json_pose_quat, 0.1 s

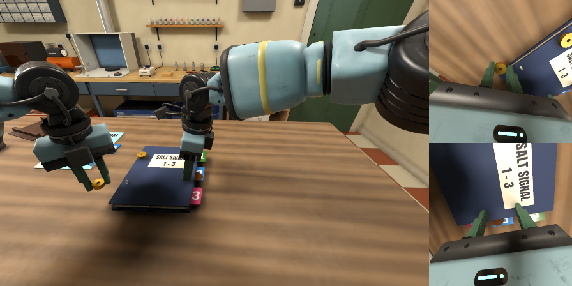R 593 12 41, 4 21 -98, 99 -14 1, 60. L 546 213 64, 0 1 -100, 45 -89 -1, 25. Base. Head -7 34. Camera 242 -11 351, 82 -11 -56, -13 -99 0
{"right": {"position": [0.593, 0.012, 0.041], "rotation": [0.068, -0.750, -0.653, -0.084], "gripper": 0.060}, "left": {"position": [0.546, 0.213, 0.064], "rotation": [0.004, -0.973, -0.230, 0.002], "gripper": 0.025}, "base": [0.000, 0.000, 0.000], "head": [-0.129, 0.595]}

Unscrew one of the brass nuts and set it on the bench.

{"right": {"position": [0.594, 0.012, 0.038], "rotation": [0.066, -0.749, -0.654, -0.086]}, "left": {"position": [0.539, 0.227, 0.064], "rotation": [0.002, -1.000, -0.005, 0.001], "gripper": 0.012}}
